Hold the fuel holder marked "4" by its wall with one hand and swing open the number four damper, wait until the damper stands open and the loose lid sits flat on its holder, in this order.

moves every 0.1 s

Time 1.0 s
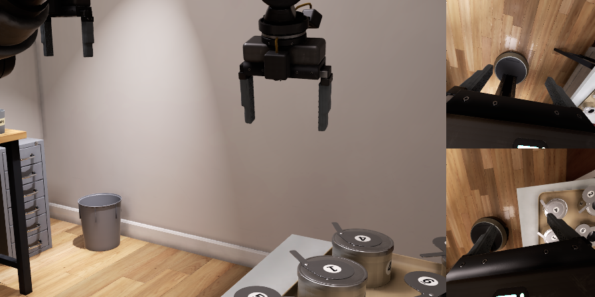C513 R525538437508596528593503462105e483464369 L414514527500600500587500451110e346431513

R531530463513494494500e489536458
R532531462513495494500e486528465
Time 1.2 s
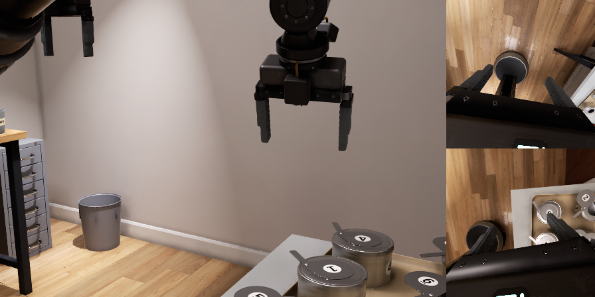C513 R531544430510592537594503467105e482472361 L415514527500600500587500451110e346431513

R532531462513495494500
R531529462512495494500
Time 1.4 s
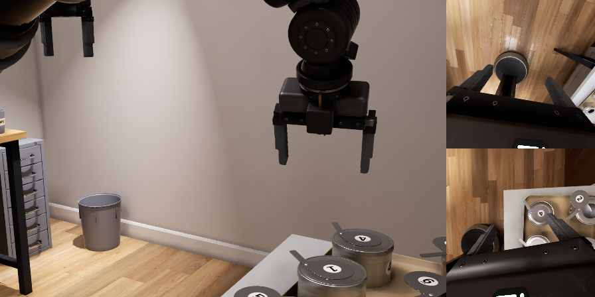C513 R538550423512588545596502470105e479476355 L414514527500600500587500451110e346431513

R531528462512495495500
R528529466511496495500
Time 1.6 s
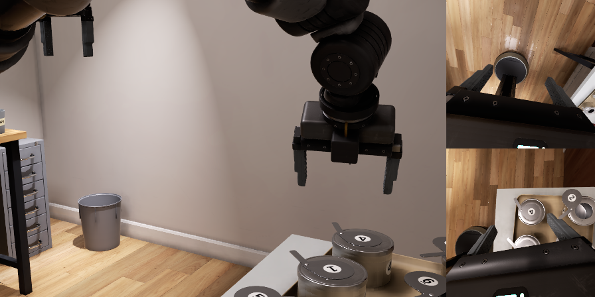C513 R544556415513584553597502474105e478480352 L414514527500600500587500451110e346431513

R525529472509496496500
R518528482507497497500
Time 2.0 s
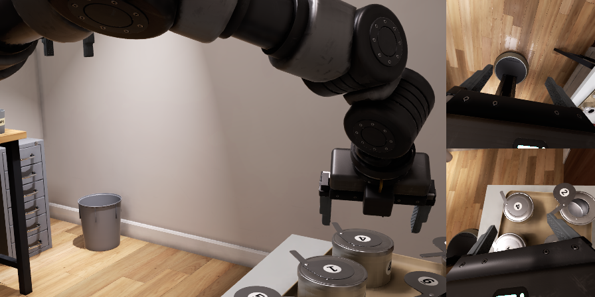C513 R550567410513578561598501478105e480488351 L415514527500600500587500451110e346431513

hold
hold
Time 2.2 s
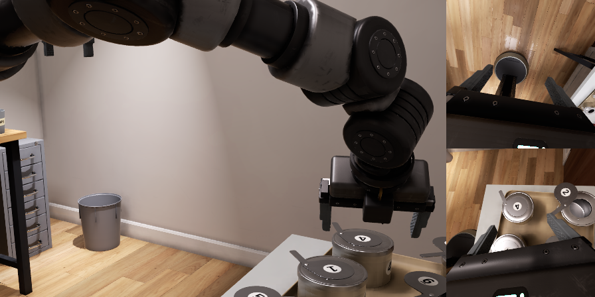C513 R550568410514578561598500479105e480490351 L415514527500600500587500451110e346431513

hold
R500500500
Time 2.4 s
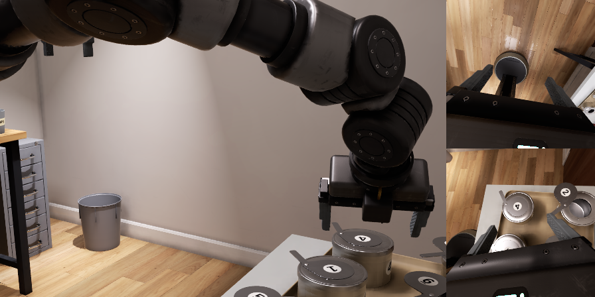C513 R550567410514578561598500478105e480490351 L414514527500600500587500451110e346431513

hold
R500500500
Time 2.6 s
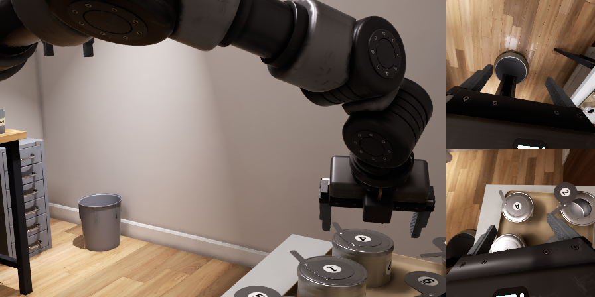C513 R550568410514578561598500478105e480490351 L414514527500600500587500451110e346431513

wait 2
R499511505
R499522511
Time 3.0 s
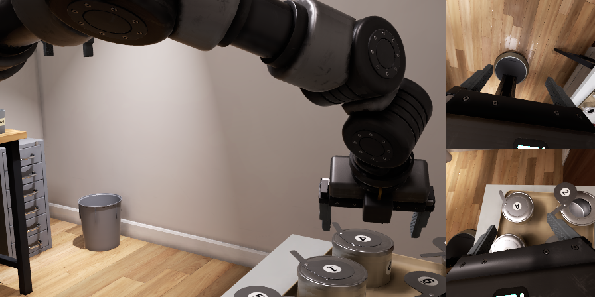C513 R550569410514578561598500478105e480490351 L414514527500600500587500451110e346431513

R501531519
R504531522
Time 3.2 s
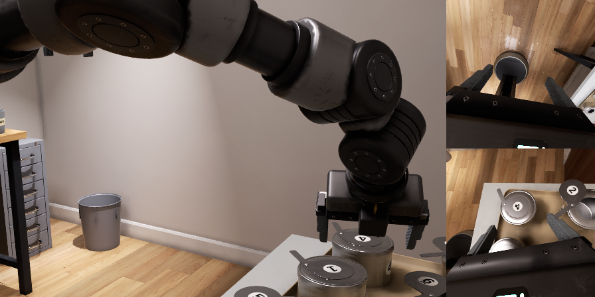C513 R550573412514578561598500478105e482493353 L414514527500600500587500451110e346431513

R504529522
R503524519
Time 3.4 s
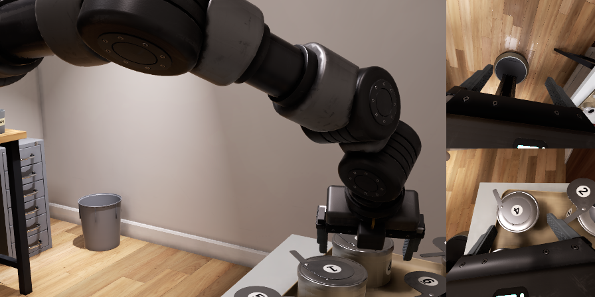C513 R551581418514578561598500478105e486497356 L415514527500600500587500451110e346431513

R502518515
R502513511
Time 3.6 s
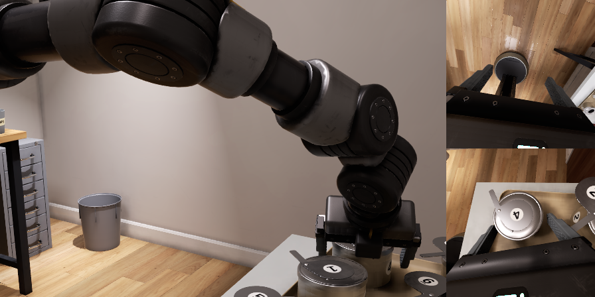C513 R551585421514578561598500478105e488499358 L414514527500600500587500451110e346431513

R501507505
hold
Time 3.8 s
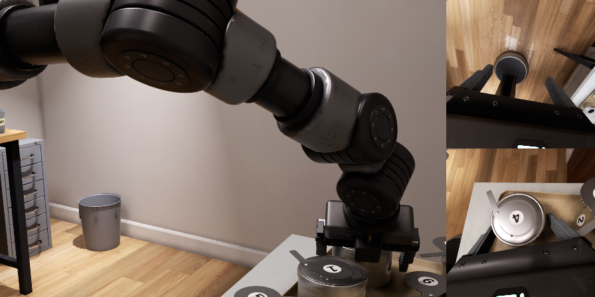C513 R552587423514578561598500478105e489500359 L414514527500600500587500451110e346431513

hold
R500499500500500500468
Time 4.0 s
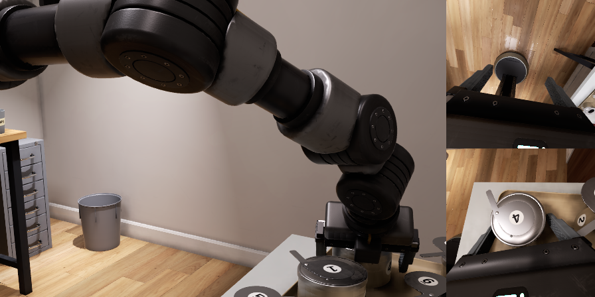C513 R552587423514578561598500478105e489500359 L415514527500600500587500451110e346431513

hold
hold
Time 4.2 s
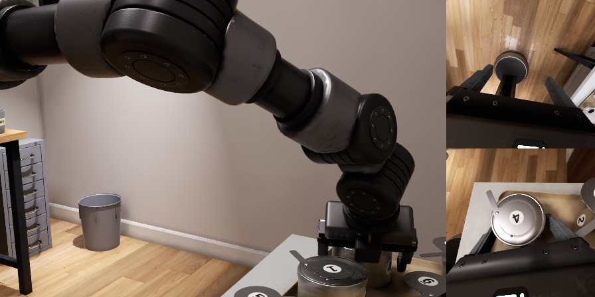C513 R552587423514578561598500478092e489500359 L414514527500600500587500451110e346431513

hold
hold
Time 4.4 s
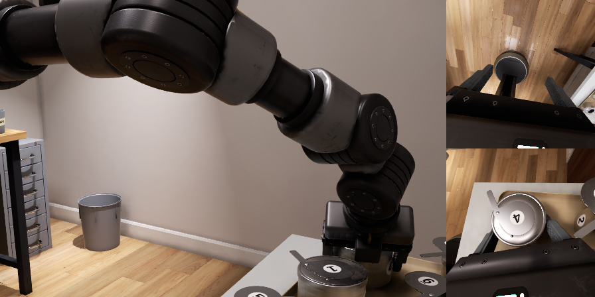C513 R552587423514578561598500478087e489500359 L414514527500600500587500451110e346431513

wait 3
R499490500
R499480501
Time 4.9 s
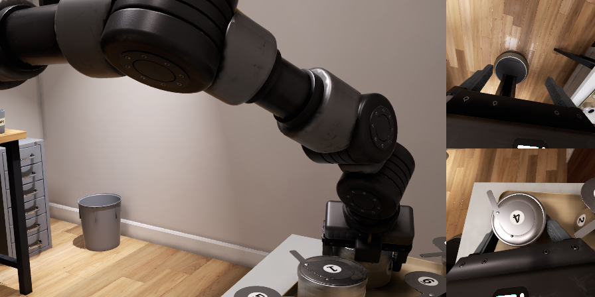C513 R552586423514578561598500478087e488500359 L415514527500600500587500451110e346431513

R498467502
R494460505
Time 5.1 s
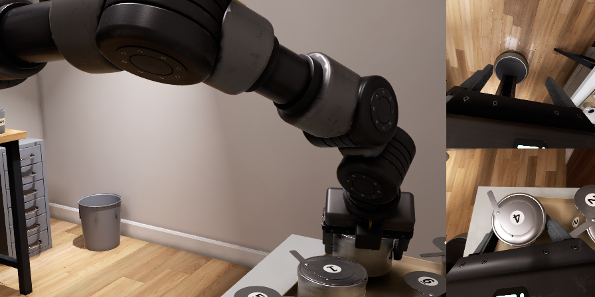C513 R552580423514578561598500478088e487498357 L415514527500600500587500451110e346431513

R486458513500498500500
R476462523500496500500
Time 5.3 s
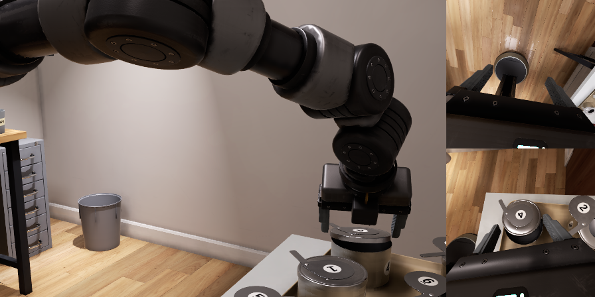C513 R551574424514578561598500478089e485495355 L414514527500600500587500451110e346431513

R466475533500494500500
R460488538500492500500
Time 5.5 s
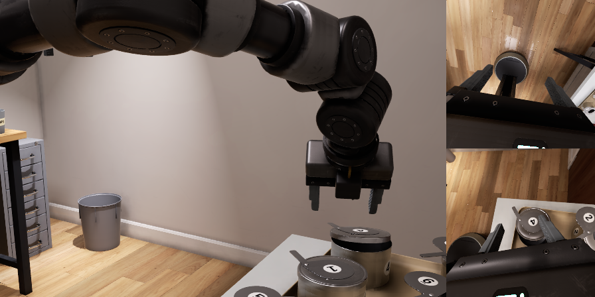C513 R545567429512578561598499481073e483492354 L414514527500600500587500451110e346431513

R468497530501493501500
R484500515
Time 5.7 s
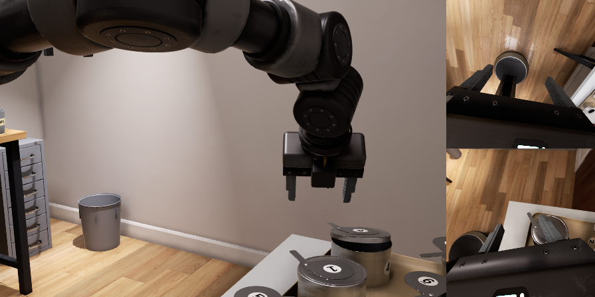C513 R536565438508578562599499487073e484492354 L414514527500600500587500451110e346431513

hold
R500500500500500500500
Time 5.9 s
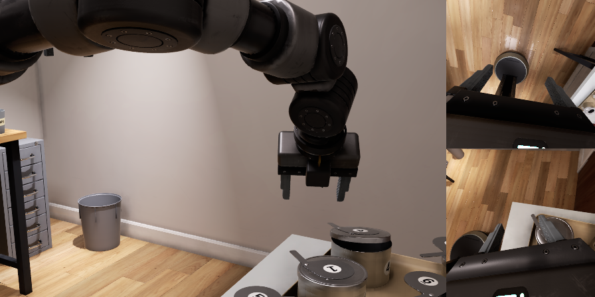C513 R535565438508578563599500488073e484493354 L414514527500600500587500451110e346431513

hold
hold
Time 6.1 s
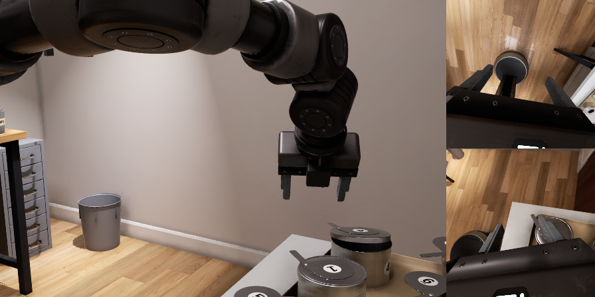C513 R535565438508578562599500488073e484493354 L415514527500600500587500451110e346431513

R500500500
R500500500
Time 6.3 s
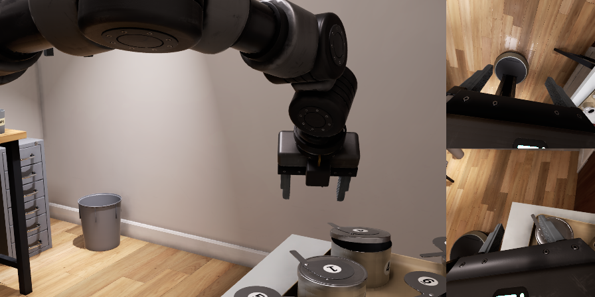C513 R535565439508578562599500488073e484493354 L414514527500600500587500451110e346431513

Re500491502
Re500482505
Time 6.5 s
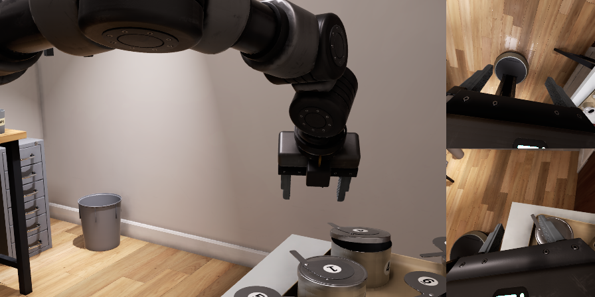C513 R535565439508578563599500488073e484492355 L415514527500600500587500451110e346431513

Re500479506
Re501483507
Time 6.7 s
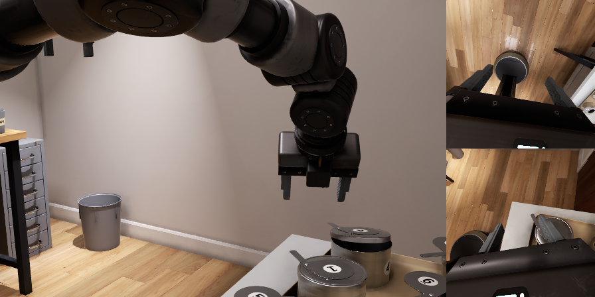C513 R535565438508578562599500488073e484488356 L414514527500600500587500451110e346431513

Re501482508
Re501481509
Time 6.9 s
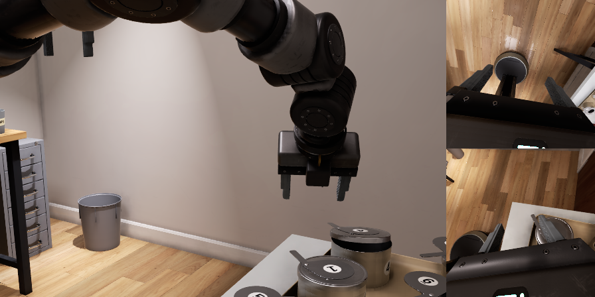C513 R535565439508578562599500488073e484484358 L414514527500600500587500451110e346431513

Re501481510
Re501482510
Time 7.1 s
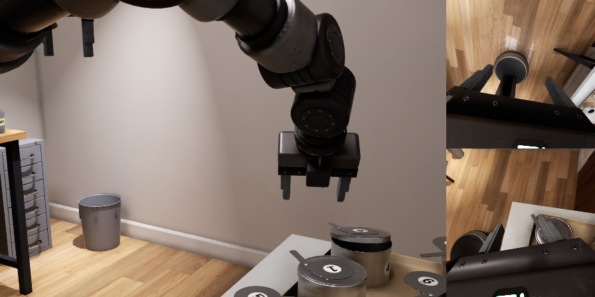C513 R535565439508578562599500488073e484480360 L415514527500600500587500451110e346431513

R501499501499500500460e503484512
R507501504495500501460e508491515
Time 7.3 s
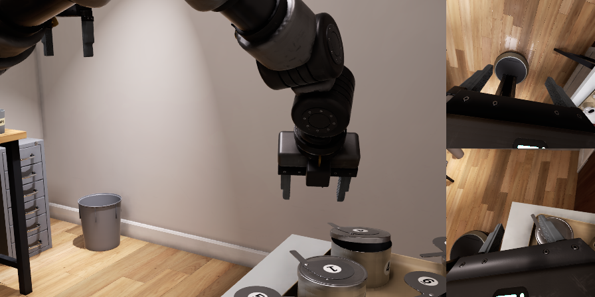C513 R535565439508578562599500488073e485477362 L414514527500600500587500451110e346431513

R514503506490500501460
R518505508486500502500
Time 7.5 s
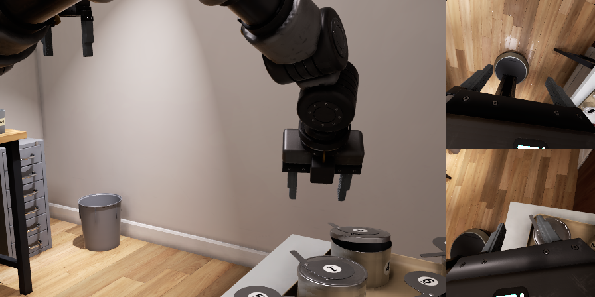C513 R538566440507582557599500488058e488477366 L414514527500600500587500451110e346431513

R520505508483500502472e521499536
R519504507481501502500e521495543
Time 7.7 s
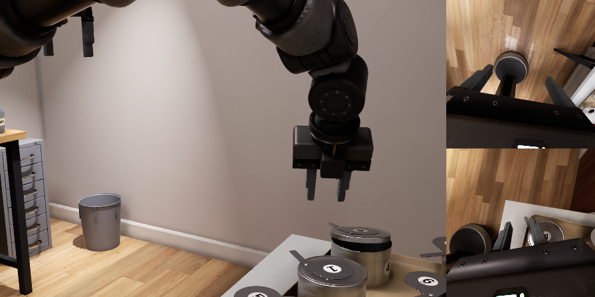C513 R542567441505587548599500488033e492477372 L415514527500600500587500451110e346431513

R518504507481501502500e520492549
R518503507481501502500
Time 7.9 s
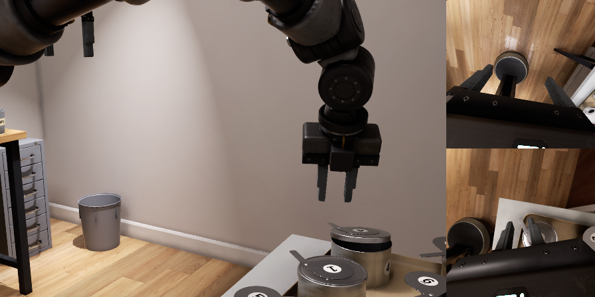C513 R546568442504593536599500487030e496476381 L415514527500600500587500451110e346431513

R519505507481500502500
R518509508481500502500
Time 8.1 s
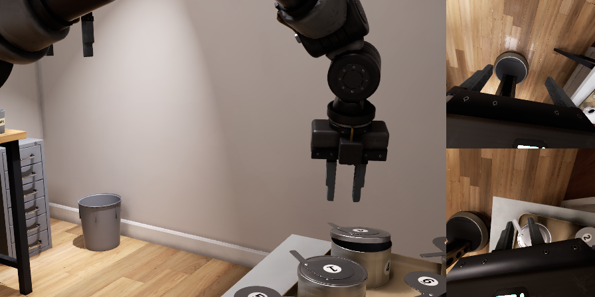C513 R549568444503597524599500487030e499473393 L414514526500600500587500451110e346431513

R516514507481500502500
R511521504484500502500
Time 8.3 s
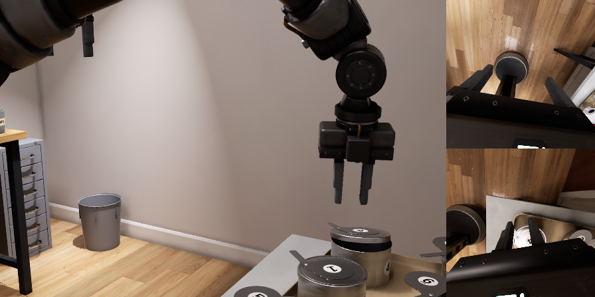C513 R553571445501599511599500487030e501472407 L414514527500600500587500451110e346431513

R506525501488500501500
R502525498493500501500
